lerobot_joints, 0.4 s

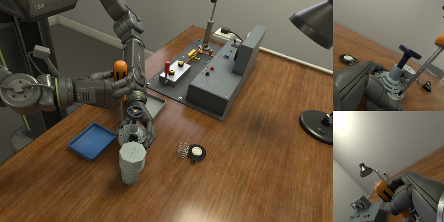R joints 85 70 -102 99 28 24 138, 564 -209 246, 5 99 -10, 100 -5 6, 23, tips 13 22 105, 20 57 106, 6 57 105, -8 34 55, -18 33 50. L joints 50 -3 -70 58 -1 -12 126, 601 -223 70, 8 -95 -31, -100 -8 0, 71, tips 12 1 105, 18 -87 105, 3 -79 107, -11 -79 103, -23 -77 90. Torso joints 637. Camera 840 -581 566, -29 69 -67, 87 49 12
{"right_j1.pos": 84.6, "right_j2.pos": 70.3, "right_j3.pos": -102.0, "right_j4.pos": 98.8, "right_j5.pos": 27.6, "right_j6.pos": 24.4, "right_j7.pos": 138.0, "right_grip.pos": 28, "right_thumb_x.pos": 12.9, "right_thumb_y.pos": 21.9, "right_thumb_z.pos": 104.5, "right_index_x.pos": 19.5, "right_index_y.pos": 57.2, "right_index_z.pos": 105.6, "right_middle_x.pos": 5.7, "right_middle_y.pos": 57.0, "right_middle_z.pos": 104.9, "right_ring_x.pos": -7.9, "right_ring_y.pos": 33.9, "right_ring_z.pos": 54.6, "right_little_x.pos": -18.2, "right_little_y.pos": 32.7, "right_little_z.pos": 49.6, "left_j1.pos": 49.9, "left_j2.pos": -2.9, "left_j3.pos": -70.4, "left_j4.pos": 57.9, "left_j5.pos": -0.6, "left_j6.pos": -12.2, "left_j7.pos": 126.4, "left_grip.pos": 89, "left_thumb_x.pos": 12.1, "left_thumb_y.pos": 1.2, "left_thumb_z.pos": 104.6, "left_index_x.pos": 18.2, "left_index_y.pos": -86.8, "left_index_z.pos": 104.9, "left_middle_x.pos": 2.9, "left_middle_y.pos": -78.8, "left_middle_z.pos": 106.5, "left_ring_x.pos": -10.6, "left_ring_y.pos": -78.7, "left_ring_z.pos": 103.3, "left_little_x.pos": -23.0, "left_little_y.pos": -77.4, "left_little_z.pos": 90.3, "t1.pos": 637.2}

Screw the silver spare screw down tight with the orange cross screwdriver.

{"right_j1.pos": 90.9, "right_j2.pos": 56.5, "right_j3.pos": -111.0, "right_j4.pos": 72.5, "right_j5.pos": 12.4, "right_j6.pos": 61.5, "right_j7.pos": 153.7, "right_grip.pos": 28, "right_thumb_x.pos": 13.1, "right_thumb_y.pos": 22.6, "right_thumb_z.pos": 104.4, "right_index_x.pos": 19.5, "right_index_y.pos": 57.3, "right_index_z.pos": 105.6, "right_middle_x.pos": 5.7, "right_middle_y.pos": 56.9, "right_middle_z.pos": 104.8, "right_ring_x.pos": -8.0, "right_ring_y.pos": 33.5, "right_ring_z.pos": 54.5, "right_little_x.pos": -18.1, "right_little_y.pos": 32.7, "right_little_z.pos": 49.0, "left_j1.pos": 50.0, "left_j2.pos": -2.8, "left_j3.pos": -70.5, "left_j4.pos": 57.9, "left_j5.pos": -0.4, "left_j6.pos": -12.3, "left_j7.pos": 126.4, "left_grip.pos": 70, "left_thumb_x.pos": 11.5, "left_thumb_y.pos": -18.9, "left_thumb_z.pos": 105.6, "left_index_x.pos": 16.5, "left_index_y.pos": -78.3, "left_index_z.pos": 106.9, "left_middle_x.pos": 2.5, "left_middle_y.pos": -64.6, "left_middle_z.pos": 104.5, "left_ring_x.pos": -9.7, "left_ring_y.pos": -78.0, "left_ring_z.pos": 103.3, "left_little_x.pos": -23.0, "left_little_y.pos": -77.5, "left_little_z.pos": 90.3, "t1.pos": 637.1}
